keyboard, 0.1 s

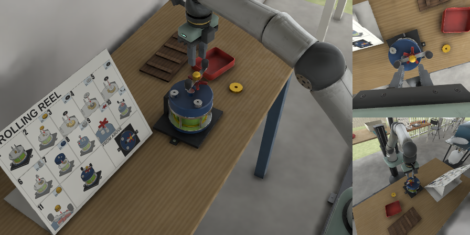R 62 811 976, 0 100 0, 69 0 72, 33. Camera 1056, 0 74 68, 100 -1 0

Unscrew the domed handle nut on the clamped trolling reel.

> f15
